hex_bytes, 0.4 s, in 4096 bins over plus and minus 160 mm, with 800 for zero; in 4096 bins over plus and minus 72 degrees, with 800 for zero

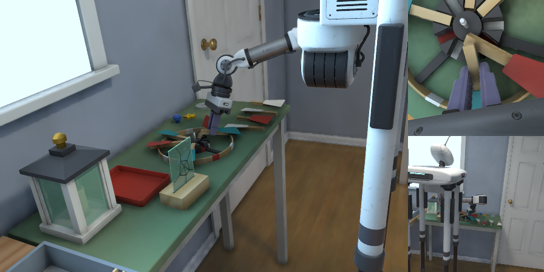R -30 519 1210, -32 93 -16, -36 3 93, 11. Base. Camera 565, -4 40 91, 99 11 0

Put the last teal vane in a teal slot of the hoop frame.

7EC7F68707F96E6817FF7800800800
